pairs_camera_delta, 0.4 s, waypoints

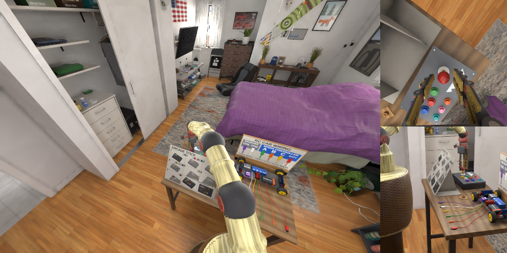R 16 203 1144, 0 75 66, -25 -64 73, 53. Base. Camera 1021, 0 -75 -66

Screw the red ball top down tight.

position x=+2 y=-38 z=-34 grip=+55 | base forward=+0 left=+0 turn_left=+0.0
